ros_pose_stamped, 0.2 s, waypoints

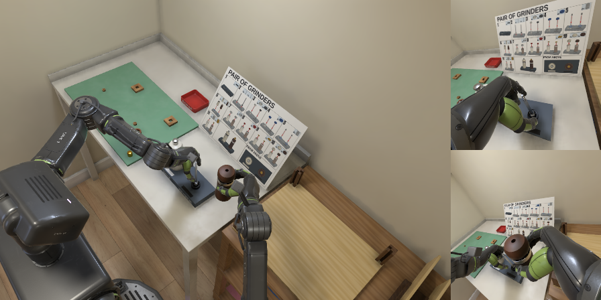R 498 -72 280, -11 81 -58, 99 15 1, 41, tips 15 17 124, 23 73 125, 6 73 124, -10 43 56, -22 42 51. L 516 99 131, 21 -31 -93, -83 -56 0, 37, tips 15 -11 124, 15 -82 126, 6 -43 74, -10 -41 66, -22 -40 59. Base. Camera 82 -447 1113, 46 44 -78, 75 -65 7
right_pose: {position: {x: 0.4983, y: -0.0722, z: 0.2800}, orientation: {x: -0.578, y: -0.673, z: -0.304, w: 0.346}}
right_gripper: {position: 0.0410}
right_thumb: {thumb_x: 0.0151, thumb_y: 0.0173, thumb_z: 0.1244}
right_index: {index_x: 0.0235, index_y: 0.0732, index_z: 0.1254}
right_middle: {middle_x: 0.0058, middle_y: 0.0733, middle_z: 0.1243}
right_ring: {ring_x: -0.0102, ring_y: 0.0427, ring_z: 0.0557}
right_little: {little_x: -0.0218, little_y: 0.0415, little_z: 0.0512}
left_pose: {position: {x: 0.5155, y: 0.0986, z: 0.1309}, orientation: {x: 0.867, y: -0.459, z: 0.170, w: 0.090}}
left_gripper: {position: 0.0367}
left_thumb: {thumb_x: 0.0149, thumb_y: -0.0109, thumb_z: 0.1241}
left_index: {index_x: 0.0147, index_y: -0.0821, index_z: 0.1255}
left_middle: {middle_x: 0.0063, middle_y: -0.0431, middle_z: 0.0743}
left_ring: {ring_x: -0.0101, ring_y: -0.0406, ring_z: 0.0659}
left_little: {little_x: -0.0216, little_y: -0.0399, little_z: 0.0590}
base: {forward: 0.0000, left: 0.0000, turn_left: 0.000}

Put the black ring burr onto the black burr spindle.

right_pose: {position: {x: 0.4984, y: -0.0725, z: 0.2802}, orientation: {x: -0.579, y: -0.673, z: -0.304, w: 0.346}}
right_gripper: {position: 0.0260}
right_thumb: {thumb_x: 0.0171, thumb_y: 0.0491, thumb_z: 0.1155}
right_index: {index_x: 0.0221, index_y: 0.0591, index_z: 0.1222}
right_middle: {middle_x: 0.0062, middle_y: 0.0564, middle_z: 0.1178}
right_ring: {ring_x: -0.0105, ring_y: 0.0422, ring_z: 0.0561}
right_little: {little_x: -0.0211, little_y: 0.0406, little_z: 0.0521}
left_pose: {position: {x: 0.5166, y: 0.0991, z: 0.1862}, orientation: {x: 0.868, y: -0.459, z: 0.169, w: 0.089}}
left_gripper: {position: 0.0368}
left_thumb: {thumb_x: 0.0144, thumb_y: -0.0108, thumb_z: 0.1241}
left_index: {index_x: 0.0147, index_y: -0.0825, index_z: 0.1252}
left_middle: {middle_x: 0.0063, middle_y: -0.0431, middle_z: 0.0745}
left_ring: {ring_x: -0.0102, ring_y: -0.0406, ring_z: 0.0655}
left_little: {little_x: -0.0211, little_y: -0.0395, little_z: 0.0593}
base: {forward: -0.0001, left: 0.0002, turn_left: 0.000}
